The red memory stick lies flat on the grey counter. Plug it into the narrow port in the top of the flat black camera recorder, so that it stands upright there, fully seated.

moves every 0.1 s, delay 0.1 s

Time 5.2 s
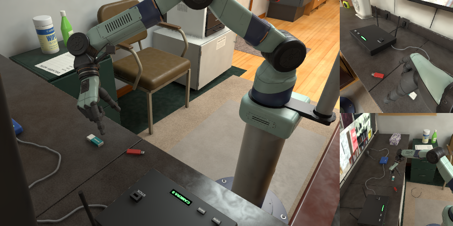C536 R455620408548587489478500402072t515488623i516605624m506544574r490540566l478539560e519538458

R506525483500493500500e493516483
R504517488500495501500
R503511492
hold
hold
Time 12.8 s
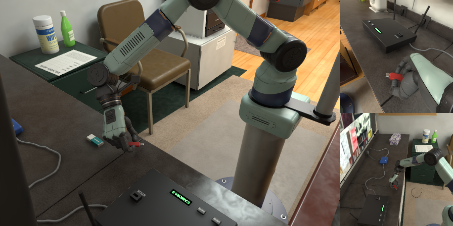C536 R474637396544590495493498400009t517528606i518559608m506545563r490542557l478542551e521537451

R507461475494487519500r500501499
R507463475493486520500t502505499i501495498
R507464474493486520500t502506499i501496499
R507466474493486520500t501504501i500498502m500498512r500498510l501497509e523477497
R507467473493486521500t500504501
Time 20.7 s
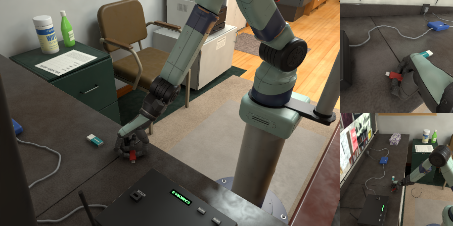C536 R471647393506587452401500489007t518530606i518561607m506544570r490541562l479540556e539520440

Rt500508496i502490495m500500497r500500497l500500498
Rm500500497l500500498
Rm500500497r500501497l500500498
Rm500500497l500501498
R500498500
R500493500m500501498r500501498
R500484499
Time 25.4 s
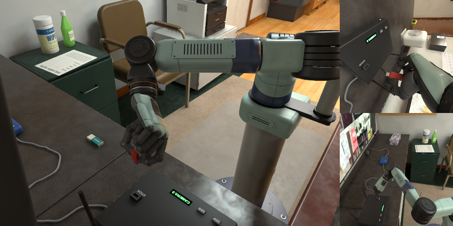C536 R481602348448567447578511438008t517530606i518561608m506545563r490543556l478542551e579556382

R496535494e493517495
R495543493e492522494
R495544492499500499500e491524494
R496538493
R497529495
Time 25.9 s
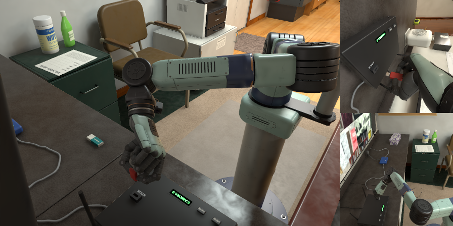C536 R480614346449567446578510438008t517530606i518561608m506545563r490543556l478542551e577562380

R498518497
hold
hold
hold
hold
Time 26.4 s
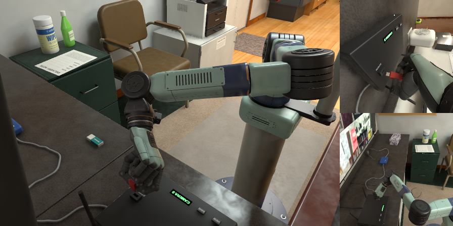C536 R479622345449567446578509438008t517530606i518561608m506545563r490543556l478542551e575565379

R500503499499500499500
R500505499
R500507499
R500507499
R500507499
hold
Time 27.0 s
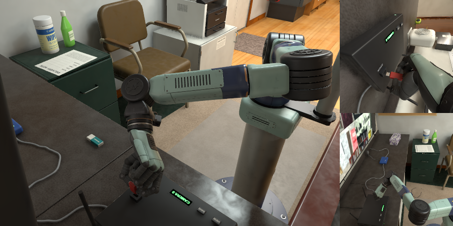C536 R479624345450567445578508438008t517530606i518561608m506545563r490543556l478542551e575566379

R500504500
hold
hold
hold
hold
hold
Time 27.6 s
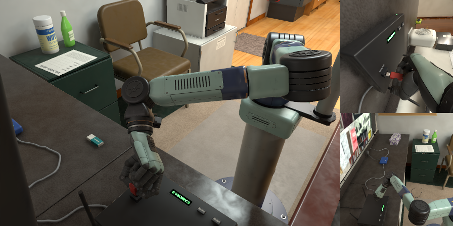C536 R479625344450567445578508438008t517530606i518561608m506545563r490543556l478542551e574567379

R500501499
R499501498
R499502496
R498502495
R499502495
R500502497499500500500t501502499i501494497
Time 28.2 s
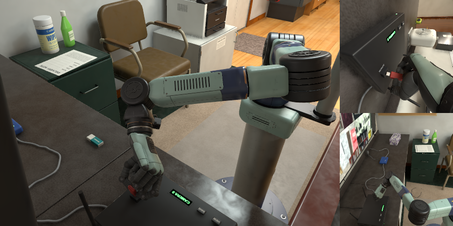C536 R479625343450567445578508438008t517530606i518561608m506545563r490543556l478542551e574567379

R502502499496500500500t501503498i501492496e501506498
R502502501492500500500t501505498e501510497
R502502504489500501500t500503498e501522495
R501502504487500502500t500504498e502532493
R501503505486500502500t501506497i502490495e502538493
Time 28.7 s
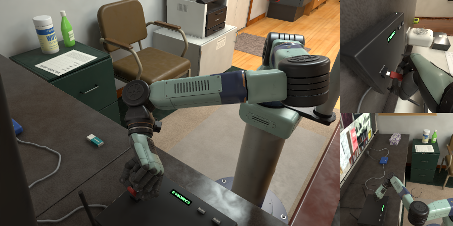C536 R479626343449563441578503437007t517530606i518561608m506545563r490543556l478542551e574569379

R501503505486500502500t501507496e502540494
R501503505487500502500i502489494e501536496
R501503505489500502500e500530497
R501502504492500501500e500521499
hold
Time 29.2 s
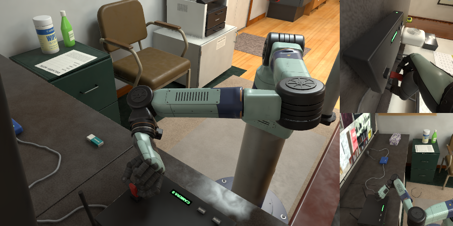C536 R479626345448551431578495437007t517531606i518561608m506545563r490543556l478542551e575583376

Rt501505497i502490495
Rt500502499i501493497
Rt500500499i501495497
hold
hold
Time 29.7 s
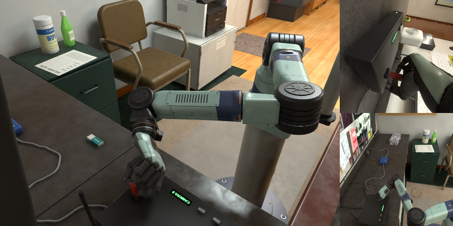C536 R480626345448549430578493437007t518530607i518561608m506545563r490543556l478542551e575586376

R500501500
R500502500
R500503500
R500504500
R500504500
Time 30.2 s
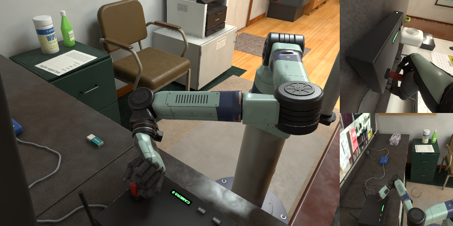C536 R480627345448549430578493438008t518530606i519561607m506545563r490543556l478542551e575586376

R500504500t500502499
Rt500503498i501494497
Rt501505498i501493497
Rt501505497i501491496
Rt501506497i501490496
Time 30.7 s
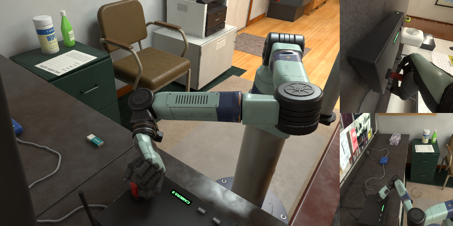C536 R480627346448549430578493437007t517530606i518561607m506545563r490543556l478542551e574586376

Rt501507496i502489494
hold
Rt501505498i502491496
Rt500502499i500497499
Rt500499500i500501500
Rt500496501i499503500
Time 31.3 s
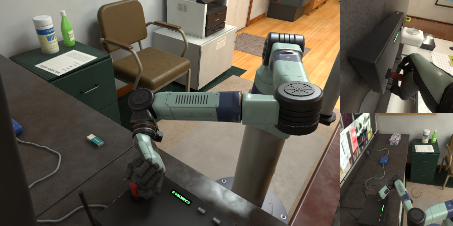C536 R480627346448549430578493437007t517531607i518562608m506545563r490543556l478542551e574586376

Rt500494501i499505500
Rt500491501i499509500m500499505r500498503l500498504
Rt500495500i499507500m500499506r500496505l500499503
Rt500498499m500500506r500499505l501498506
Rt500497499i499505500m500500506r500499503l501500503
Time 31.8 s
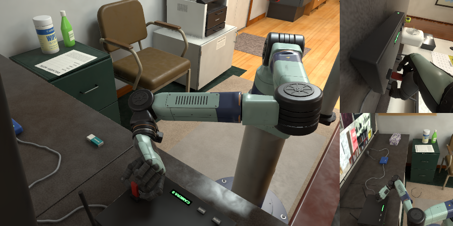C536 R480628345448549430578493437020t516522607i517570608m506544566r490541559l478540554e574586376

R502499502t499495500i499505500m500500506r500500502l500500503
R505497505t499495500r500500502l500500502e504503499
R510493512t500498500r500500502e508502498
R515488518r500500502e511500497
R521480526r500500502l501500501e514494497
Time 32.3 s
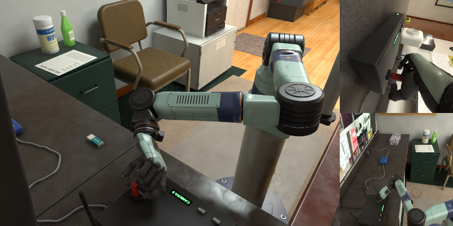C536 R481627347448549430578493438027t516517607i516576608m506544574r490541563l478540558e575587376

R526472532r500500502e516488497
R529465537r500500502e517484497
R531463537l500499501
R526468531
R517478519
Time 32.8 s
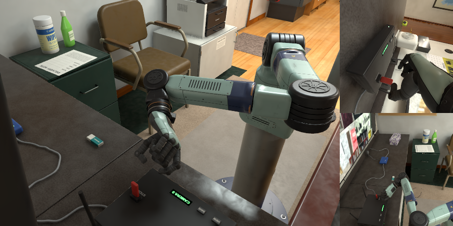C536 R490617358448549430578494437027t516518607i516576608m506544574r490540566l479539559e581583375

hold
R503496503
hold
hold
hold
